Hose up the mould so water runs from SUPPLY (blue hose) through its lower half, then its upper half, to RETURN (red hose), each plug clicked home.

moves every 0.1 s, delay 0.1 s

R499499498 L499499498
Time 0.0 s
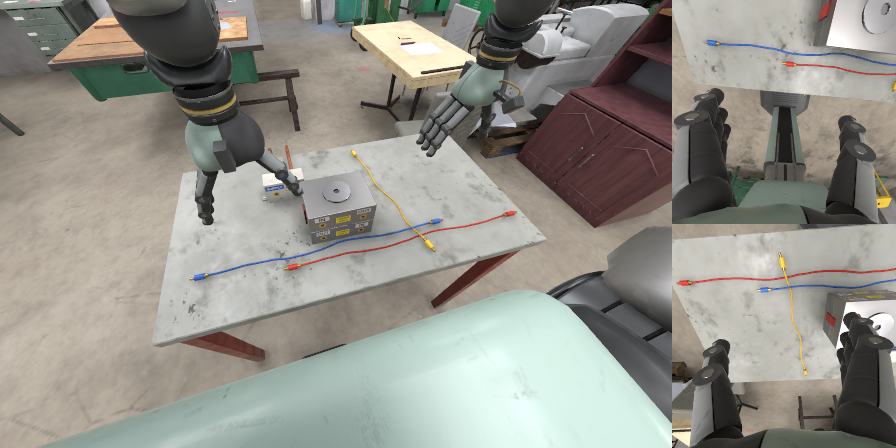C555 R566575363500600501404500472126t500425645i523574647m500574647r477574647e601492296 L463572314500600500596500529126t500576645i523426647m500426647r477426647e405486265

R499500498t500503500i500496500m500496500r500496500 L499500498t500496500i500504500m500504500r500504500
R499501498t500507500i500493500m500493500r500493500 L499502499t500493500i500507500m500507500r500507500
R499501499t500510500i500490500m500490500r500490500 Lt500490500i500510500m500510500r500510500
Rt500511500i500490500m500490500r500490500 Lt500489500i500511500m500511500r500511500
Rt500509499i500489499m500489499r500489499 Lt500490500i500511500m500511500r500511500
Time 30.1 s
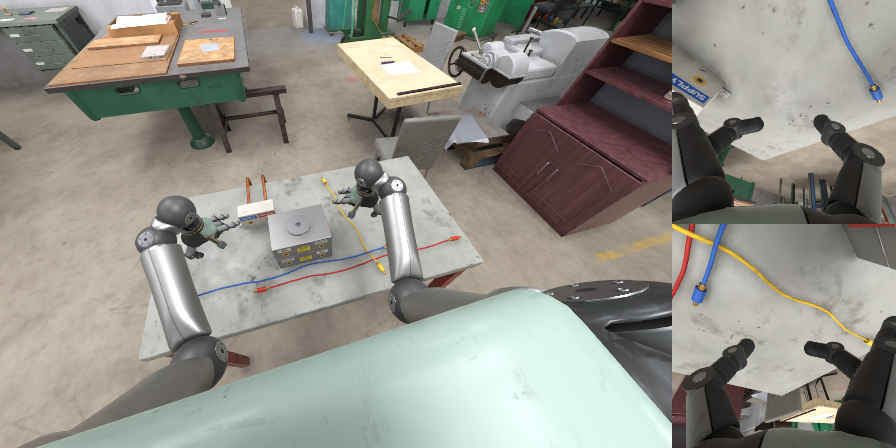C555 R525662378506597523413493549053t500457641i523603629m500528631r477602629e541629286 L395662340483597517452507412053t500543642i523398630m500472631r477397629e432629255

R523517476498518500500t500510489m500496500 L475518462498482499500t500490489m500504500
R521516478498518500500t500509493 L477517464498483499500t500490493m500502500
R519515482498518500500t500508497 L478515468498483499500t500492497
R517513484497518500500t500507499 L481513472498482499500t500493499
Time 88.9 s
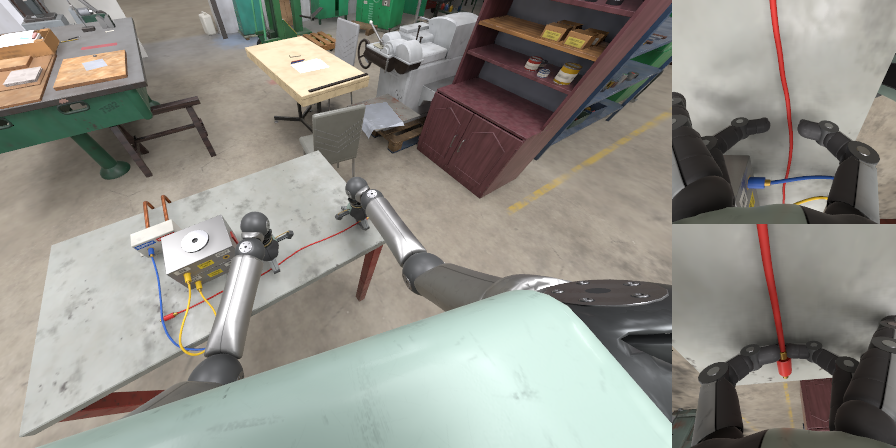C555 R524695387513599509452499588003t500488627i523600631m500509629r477596635e550623300 L443687338500600500546500411029t500524629i523398629m500478631r477398630e441632248

R501491498t500516490i500492506r500493505
R500483498
R499476499i500493505m500474481r500495503
R498469502501499501500t500513492i500493504m500478485
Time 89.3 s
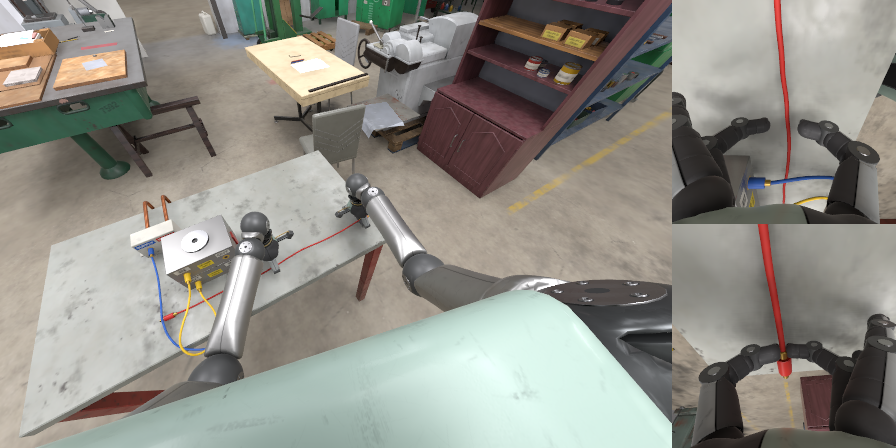C555 R524688387514599508452500588003t500488627i523592637m500509629r477589640e549623299 L443687338500600500546500411029t500524629i523398629m500478631r477398630e441632248

R496463506503497501500t500510495i500493504m500483490r500495503
R495457510505497502500t500507497i500493504m500487493r500495503
R495453512506497502500i500493504r500496502
R494451512506496502500t500510495i500493504m500483490r500499501
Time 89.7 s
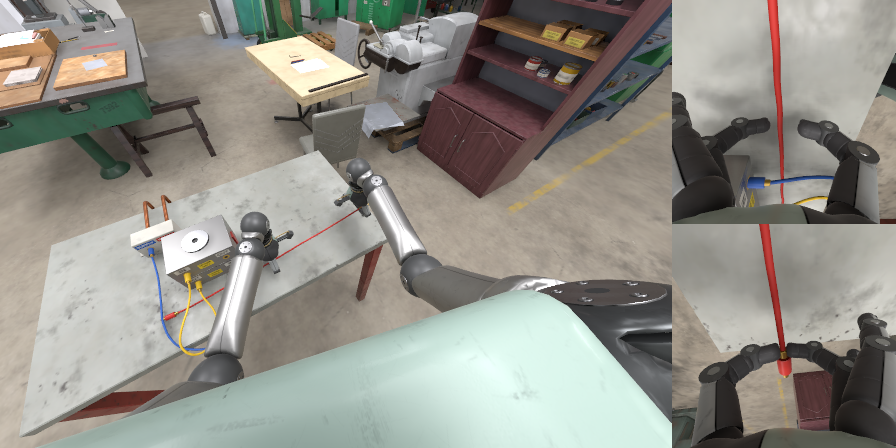C555 R523670392510598515448492585004t500487628i523584642m500509631r477583644e548623299 L443687338500600500546500411029t500524629i523398629m500478631r477398630e441632248

R494451513506496502500t500512493i500495502m500481487
R494451513507496502500t500514492m500478485
R494451513507496503500t500515490m500476482r500504497
R493451512506496503500t500516490i500499500m500475481r500505497
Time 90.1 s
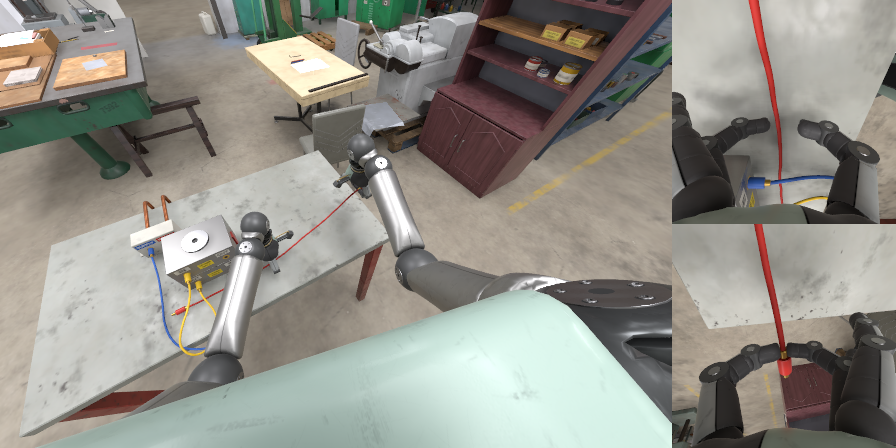C555 R520649398505596526444482580003t500488628i523579645m500509630r477584643e544620302 L443687338500600500546500411029t500524629i523398629m500478631r477398630e441632248

R494452512506496502500
R494452513507496502500
R494451513507496502500
R494452512506496502500
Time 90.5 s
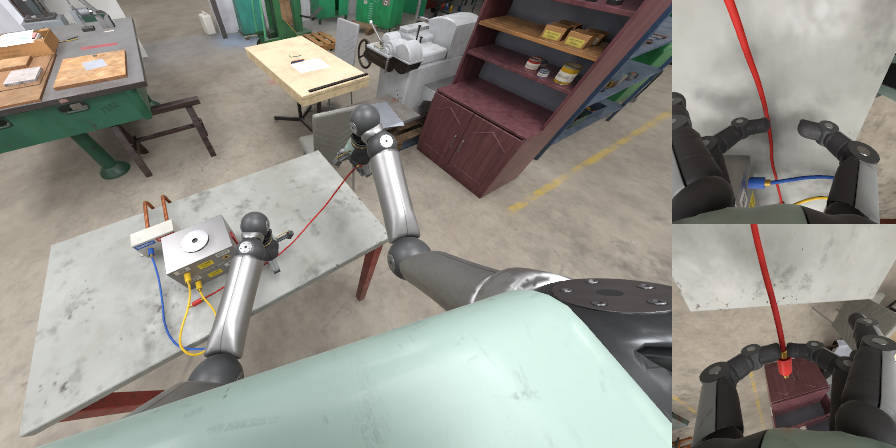C555 R517629404500594535440472575003t500488628i523578645m500509630r477588641e540615308 L443687338500600500546500411029t500524629i523398629m500478631r477398630e441632248

R494451512506496503500
R494451512507496503500
R494452512507496502500
R494452512507496502500
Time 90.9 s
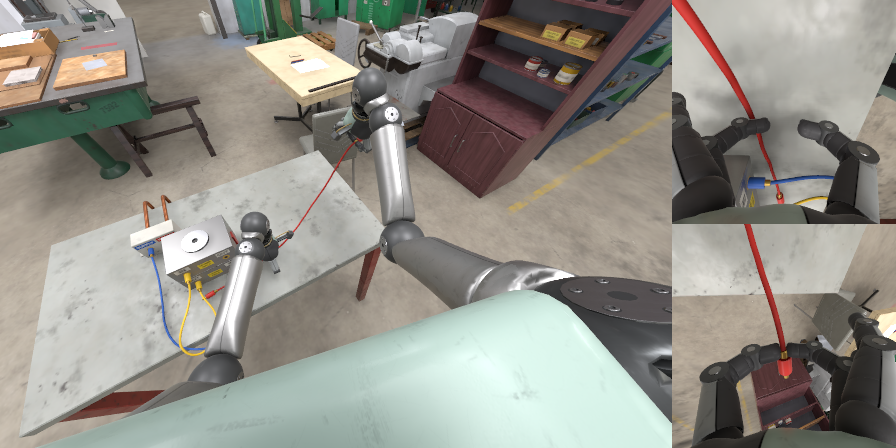C555 R515610410495590543437464568003t500488628i523578645m500509630r477589640e536609313 L443687338500600500546500411029t500524629i523398629m500478631r477398630e441632248

R494452512507496502500
R494454512506496502500
R495458510506496502500
R496468507505497502500
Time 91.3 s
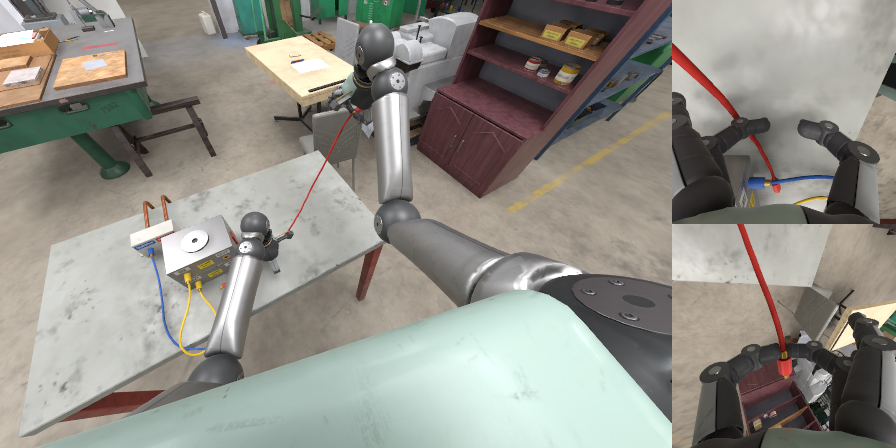C555 R512590416489586550434456561003t500488628i523578645m500509630r477589640e532600320 L443687338500600500546500411029t500524629i523398629m500478631r477398630e441632248

R497478504503498502500
R499488502
R500496500501500500500
hold
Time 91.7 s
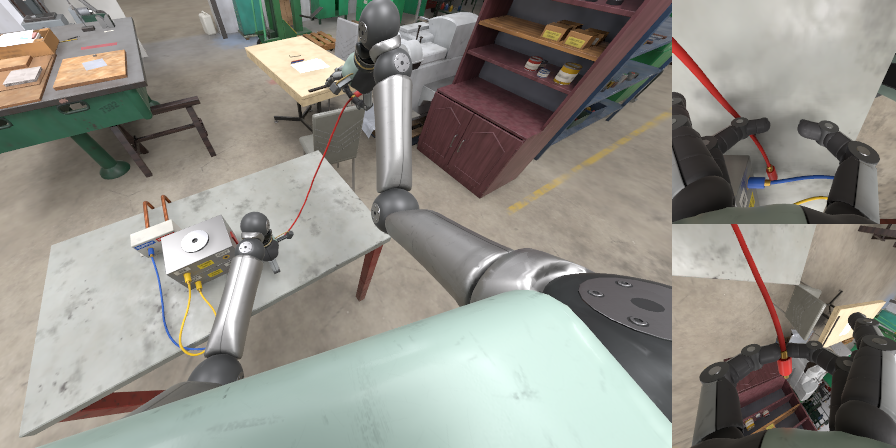C555 R511582418486583553434452557003t500488628i523578645m500509630r477589640e530594323 L443687338500600500546500411029t500524629i523398629m500478631r477398630e441632248

hold
hold
hold
R500499498
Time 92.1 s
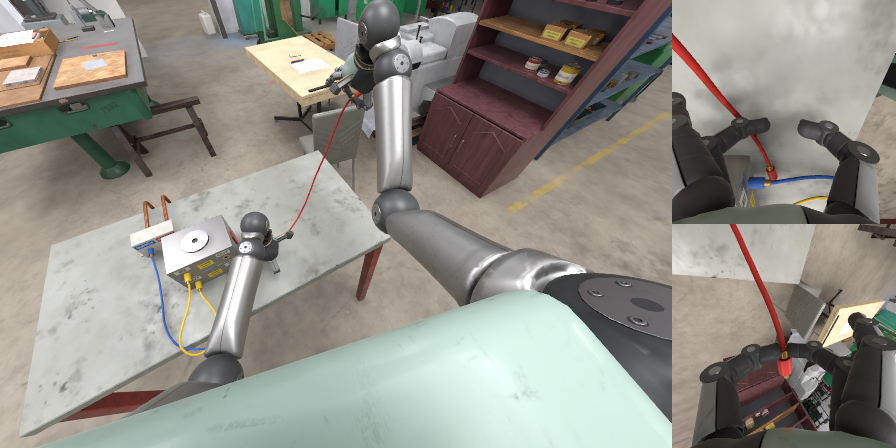C555 R511582418486583554434452557003t500488628i523578645m500509630r477589640e530594323 L443687338500600500546500411029t500524629i523398629m500478631r477398630e441632247

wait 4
R500499498
hold
hold
R510500496500501500500
R520502494500503500500e503503499
